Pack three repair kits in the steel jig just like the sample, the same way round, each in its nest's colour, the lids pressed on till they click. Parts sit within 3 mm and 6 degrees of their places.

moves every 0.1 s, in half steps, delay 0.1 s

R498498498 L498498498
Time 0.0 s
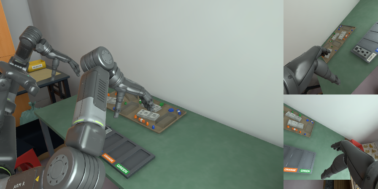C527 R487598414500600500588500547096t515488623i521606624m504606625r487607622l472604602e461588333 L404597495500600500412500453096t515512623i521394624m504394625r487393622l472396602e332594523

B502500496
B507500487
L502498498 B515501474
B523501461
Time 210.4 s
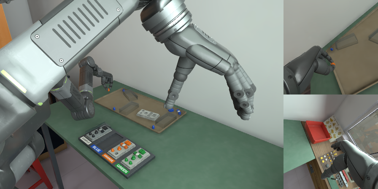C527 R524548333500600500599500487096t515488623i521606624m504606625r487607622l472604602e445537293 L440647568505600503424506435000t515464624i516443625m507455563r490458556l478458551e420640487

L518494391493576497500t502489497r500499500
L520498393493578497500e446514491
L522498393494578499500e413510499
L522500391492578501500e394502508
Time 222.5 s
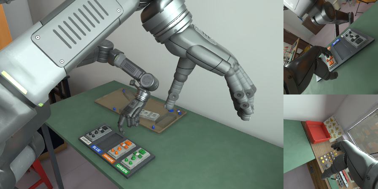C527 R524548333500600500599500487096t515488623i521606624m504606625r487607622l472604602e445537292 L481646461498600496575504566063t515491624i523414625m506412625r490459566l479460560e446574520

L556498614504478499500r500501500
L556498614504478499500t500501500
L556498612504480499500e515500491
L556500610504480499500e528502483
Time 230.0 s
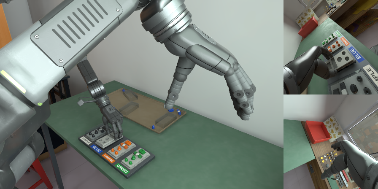C527 R524548333500600500599500487096t515488623i521606624m504606625r487607622l472604602e445537293 L460657459504600491429509570046t516484625i523423626m506423625r490457556l478459551e403568533

L499502506
L498502502504500501500
L500504498511500504500
L501504496511500504500t500485498
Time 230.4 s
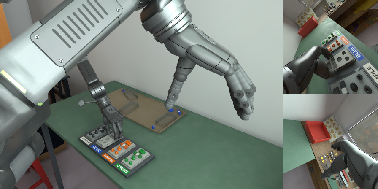C527 R524548333500600500599500487096t515488623i521606624m504606625r487607622l472604602e445537293 L460658460503600492429508570046t516483625i524422626m506422625r490457556l478459551e403568533

L501502496509500503500
L499500496506500501500
L499500496
L499500496
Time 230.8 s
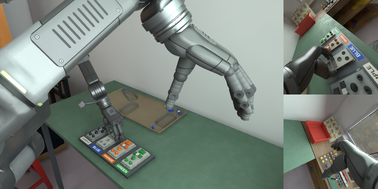C527 R524548333500600500599500487096t515488623i521606624m504606625r487607622l472604602e445537293 L460659460501600498429502571046t516484625i523422626m506422625r490457556l478459551e406569533

hold
hold
Lt500489498i500506499m500506498
Lt500496500i500502500m500502500
Lt500501500i500499500m500499500
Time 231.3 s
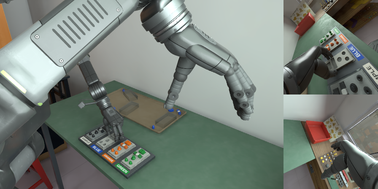C527 R524548333500600500599500487096t515488623i521606624m504606625r487607622l472604602e445537293 L460659459501600499429502571047t515484625i524423626m506423625r490457556l478459551e407569533

Lt500501500i500498500m500498500
Lt500501500i500498500m500498500
Lt500502500i500497500m500498500
Lt500506500i500495500m500495500r500501501l500501501
Lt500508500i500493500m500493500r500500503l501501504
Lt500506500i500495500r500501504l501501503
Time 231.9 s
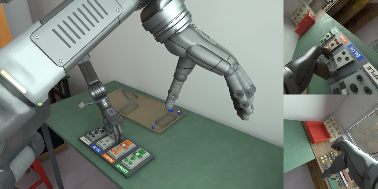C527 R524548333500600500599500487096t515488623i521606624m504606625r487607622l472604602e445537293 L460659459501600499429502571055t515488625i524418626m506419625r490457556l478459552e407569533

Lr501503505l501502503
Lr500503504l501502503
Lr500502504
L500496498t500499500r500500502
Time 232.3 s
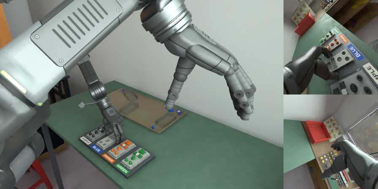C527 R524548333500600500599500487096t515488623i521606624m504606625r487607622l472604602e445537293 L460659459501600499429502571066t515494625i524413626m506413625r490460562l479461556e407569533

L500490498r500500502l500500502
L498480498
L498462500r500500502
L500450500l500499501
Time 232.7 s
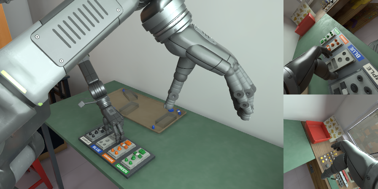C527 R524548333500600500599500487096t515488623i521606624m504606625r487607622l472604602e445537293 L460657459501600499429502571065t515493625i524413626m506413625r490460565l479462559e406569533

L500454498
L498468498
L498484498
hold
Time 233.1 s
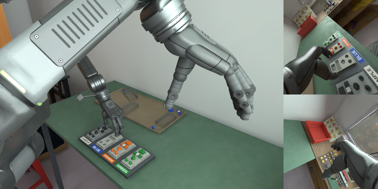C527 R524548333500600500599500487096t515488623i521606624m504606625r487607622l472604602e445537293 L460649459501600499429502571065t515493625i524413626m506413625r490460566l478461559e400566533

hold
L501502508500496500500i500502500m500503500
L500504524500490500500t500494500i500507500m500508500
L500504557500480500500t500490500i500511500m500512500e447486497
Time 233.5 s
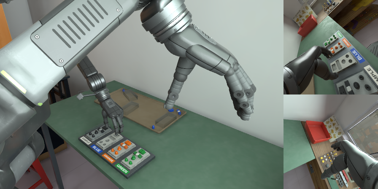C527 R524548333500600500599500487096t515488623i521606624m504606625r487607622l472604602e445537293 L460649461501600499428502569063t515493625i524414626m506415625r490460566l478461560e400566533

L501500585500470498500t500490500i500511500m500512500
L500498608500460498500t500490500i500512500m500512500
L499498624500454500500t500490500i500506500m500505500
L500498628500454500500t500491500i500506500m500505500
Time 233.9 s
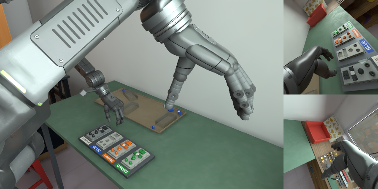C527 R524548333500600500599500487096t515488623i521606624m504606625r487607622l472604602e445537293 L460649479502600498414503552036t515480625i524429626m506430626r490460566l478461560e387561531

L501498632500452498500t500497499i500504499m500504499e444474481
L502498630502452498500t500498500i500503500m500503500e453486484
L500498630502452498500t500496499i500502499m500501499e463492486
L501498632502452500500t500492498i500503499m500502499r500499498l501500499e474496490
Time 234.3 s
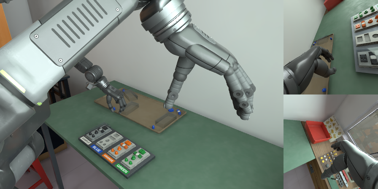C527 R524548333500600500599500487096t515488623i521606624m504606625r487607622l472604602e445537293 L460649505503600499402503521026t516474625i524433625m506434625r490460566l478461560e376555528

L500498630500454500500t499499500i500500501m500499500r500499500l501500500e481504493
L502496628502454498500i500499501m500499501e487512496
L500496630502452498500r500500501e489516498
L502496630502452500500e496522503
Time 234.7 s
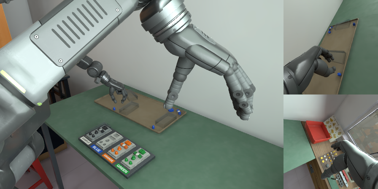C527 R524548333500600500599500487096t515488623i521606624m504606625r487607622l472604602e445537292 L460650531504600500401504488023t515472624i524434626m506434625r490459566l479461559e372555526

L503498632502452500500
L502498628502454500500
L500498628502454500500
L502496630502452500500e526530512
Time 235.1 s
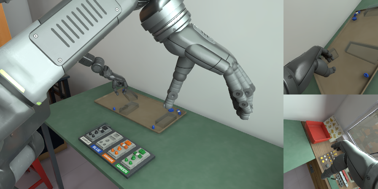C527 R524548333500600500599500487096t515488623i521606624m504606625r487607622l472604602e445537292 L460650558504600501410504457024t515472624i524434626m506433625r490460566l479461559e374559528

L503496623504454499500
L503500611504458499500
L502506591504466499500
L502514560502478500500
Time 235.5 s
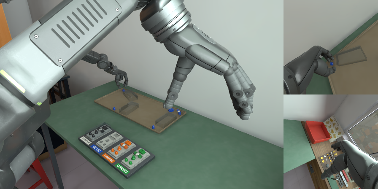C527 R524548333500600500599500487096t515488623i521606624m504606625r487607622l472604602e445537292 L461650582504600503427505431024t515472624i524434626m506433625r490460566l479461559e380563530

L502520534502488500500
L502518514
L500512502
hold
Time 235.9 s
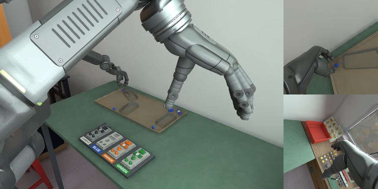C527 R524548333500600500599500487096t515488623i521606624m504606625r487607622l472604602e445537292 L461654589504600504433506426024t515472624i524434626m506433625r490460566l479461559e387566532

L502500498
hold
hold
hold
hold
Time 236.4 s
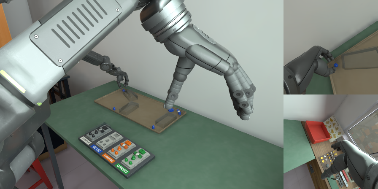C527 R524548333500600500599500487096t515488623i521606624m504606625r487607622l472604602e445537292 L461654589504600505433506426024t515472624i524434626m506433625r490460566l479461559e387566532

hold
L499496496
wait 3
L500510498
L500524498
L499530496
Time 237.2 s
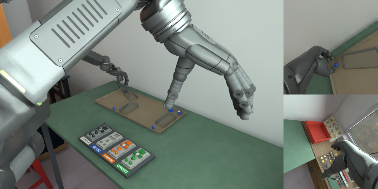C527 R524548333500600500599500487096t515488623i521606624m504606625r487607622l472604602e445537292 L461655589504600505433506426024t515472624i524434626m506433625r490460566l479461559e388566532

L502524498
L500512498
hold
L499498496
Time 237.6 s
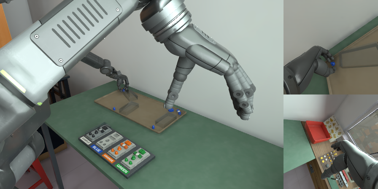C527 R524548333500600500599500487096t515488623i521606624m504606625r487607622l472604602e445537292 L461660589504600505433506426024t515472624i524434626m506433625r490460566l479461559e391567532

hold
L500498498
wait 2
Lt500494500i500506500m500505500
hold
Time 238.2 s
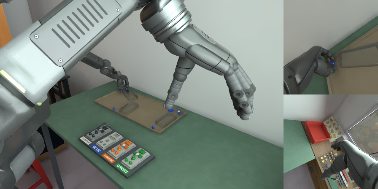C527 R524548333500600500599500487096t515488623i521606624m504606625r487607622l472604602e445537292 L461660589504600505433506426024t515472624i524434626m506433625r490460566l479461559e391567532

Lt500494500i500506500m500506500
Lt500495500i500507500m500506500
Lt500495500i500506500m500506500
Lt500495500i500507500m500506500
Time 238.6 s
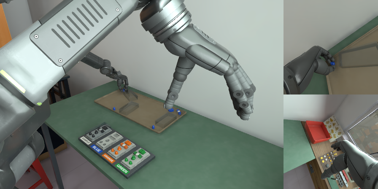C527 R524548333500600500599500487096t515488623i521606624m504606625r487607622l472604602e445537292 L461660589504600505433506426009t515465625i524441626m506440626r490460566l479461559e391567532

Lt500497499i499503499m500502499
Lt501493497i499504498m500503498r500500499l500500499
Lt501488495i499504497m500504496r500500497l500500497
Lt502487495i499505497m500505497
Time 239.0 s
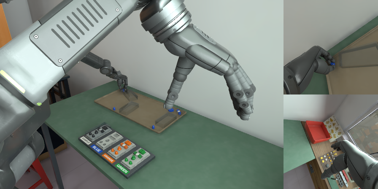C527 R524548333500600500599500487096t515488623i521606624m504606625r487607622l472604602e445537292 L461660589504600505433506426006t515465625i524445626m506443626r490460566l479461559e390567532

L500490498t501488496i498506498m500506497r500500497l501500497
L500478498t501489497r500500497l501499498
L498456490500502500500r500500497l501499498
L498430476500510498500i499506498m499507497r500500497l500500498e452480490
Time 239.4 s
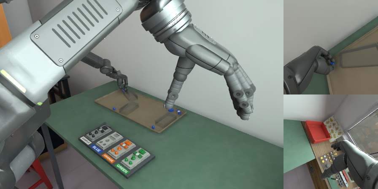C527 R524548333500600499599500487096t515488623i521606624m504606625r487607622l472604602e445537292 L461659589504600505433506426005t515463624i524445626m507442625r490460562l479461556e390567532

L497426446502526498500e432476483
L494446406503546495500r500499497l500500498e429474480
L493474377503562495500e437472478
L492490370503566495500e437494476
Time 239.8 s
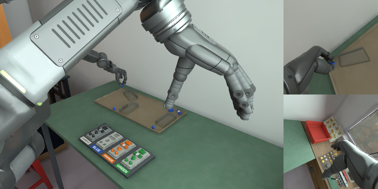C527 R524548333500600500599500487096t515488623i521606624m504606625r487607622l472604602e445537292 L460647579506600505422508438004t515463624i524445626m506442626r491460559l479460553e378562529

L493498367501568494500r499499498l500499499e430534474
L493500363501570492500e421568467
L494500361499570492500e431584465
L494500361499570492500r500498499l500499499e450580468
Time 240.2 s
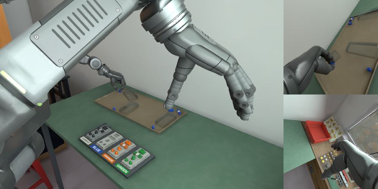C527 R524548333500600500599500487096t515488623i521606624m504606625r487607622l472604602e445537292 L459646553512599503403512480004t515463624i524445626m506442626r490458556l479459552e364566524

L494502361497572492500
L494500363497572492500
L494500363495572495500
L495500365495570495500
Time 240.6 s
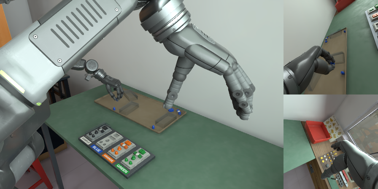C527 R523548333500600500599500487096t515488623i521606624m504606625r487607622l472604602e445537293 L457646526517598496406518528004t515463624i524445626m506442626r490457556l478458551e356579518

L494500363495570495500
L495500365493570495500
L494498363493570495500
L495498365493570497500
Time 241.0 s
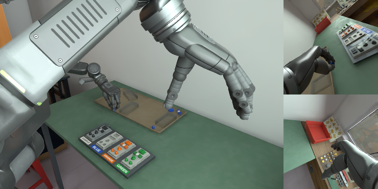C527 R524548333500600500599500487096t515488623i521606624m504606625r487607622l472604602e445537293 L456646499516598485430522568004t515463624i524445626m506442626r490457556l478458551e359584520

L495500365493570497500e588508538
L497500365491570497500e611496544
L497504375492566499500e636468547
L497514391494558499500e655446542
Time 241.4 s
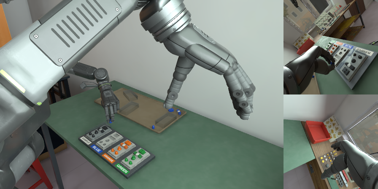C527 R524548333500600499599500487096t515488623i521606624m504606625r487607622l472604602e445537293 L455646472509596475470527591004t515463624i524445626m506442626r490457556l478458551e375585527

L496526419496540501500e644446524
L498534456498522500500e601464509
L499534482e561480502
L497524496e535488500
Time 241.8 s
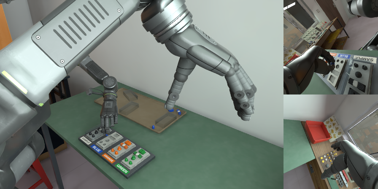C527 R524548333500600500599500487096t515488623i521606624m504606625r487607622l472604602e445537293 L454650455500596470499530596004t515463624i524445626m506442626r490457556l478458551e403575533

L498514498
hold
hold
hold
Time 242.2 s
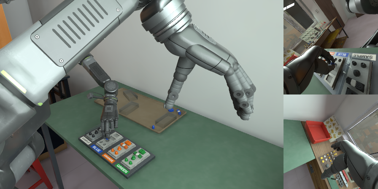C527 R524548333500600500599500487096t515488623i521606624m504606625r487607622l472604602e445537293 L454654454500595470499530595004t515463624i524445626m506442626r490457556l478458551e407573533

hold
hold
L496500499495500493500
L494500501491498485500
L496502501494498487500e486498502
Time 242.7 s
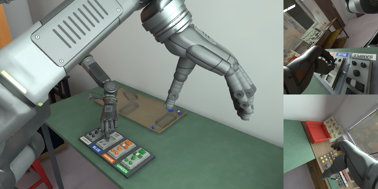C527 R524548333500600500599500487096t515488623i521606624m504606625r487607622l472604602e445537293 L454654454503595468500532595004t515463624i524445626m506442626r490457556l478458551e407573533

L498504498
L500506498
L500504500
L500502502e507494503
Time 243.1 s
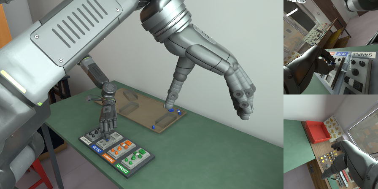C527 R524548333500600500599500487096t515488623i521606624m504606625r487607622l472604602e445537293 L454655455508594466501534594004t515463624i524445626m506442626r490457556l478458551e405573533

L499500504502500500500e506492501
L498500500514500500500e507492503
L499500492526500499500
L498500486533500500500
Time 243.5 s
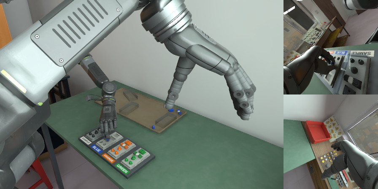C527 R524548333500600500599500487096t515488623i521606624m504606625r487607622l472604602e445537293 L454656455508596472501528596004t515463624i524445626m506442626r490457556l478458551e406572533

L500500486533500500500
L500500490522500500500
L501500494t503490497m500508496
L500500498
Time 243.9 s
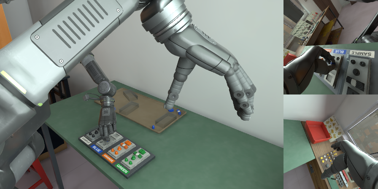C527 R524548333500600500599500487096t515488623i521606624m504606625r487607622l472604602e445537293 L454656454507599489501511599004t515463624i524445626m506442626r490457556l478458551e410571533

hold
hold
Lt501495498i499503499m500504498
Lt500501500i499500500m499500500
Li500499500m500499500
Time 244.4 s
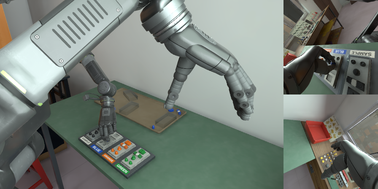C527 R524548333500600500599500487096t515488623i521606624m504606625r487607622l472604602e445537293 L454656454507599490501510600004t515463624i524445626m506442626r490457556l478458551e410571532

Lt500502500i500498500m500498500
Lt500503500i500498500m500498500
Lt500504501i500498500m500497500
Lt500510500i500490499m500491499r500502504l500501503
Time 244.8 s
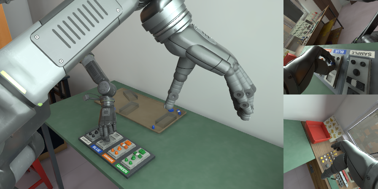C527 R524548333500600500599500487096t515488623i521606624m504606625r487607622l472604602e445537293 L454657454507599490501510600008t515464624i524443626m506440626r490457556l478458551e410571532

Lt500512501m501493500
Lt500513501i500494500m501497500r500502507l501502506
Lt501510501r500500504
Lt501509501m500501500r500500504l500500503
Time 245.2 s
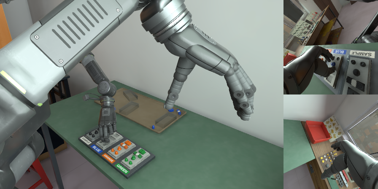C527 R524548333500600500599500487096t515488623i521606624m504606625r487607622l472604602e445537293 L454656454507599490501510600023t515471624i524434625m506432626r490459560l478460555e410571532

Ll500500502
L498496500r500500502l500500502
L498488500
L500472500t500503501r500501501
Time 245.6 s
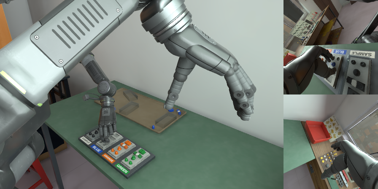C527 R524548333500600500599500487096t515488623i521606624m504606625r487607622l472604602e445537293 L454656454507599490501510600028t515476624i524434626m506433626r490459564l478461558e410571533

L500452498t500496500r500501501
L498448498t500494500
L498458498t500494500
L500476498
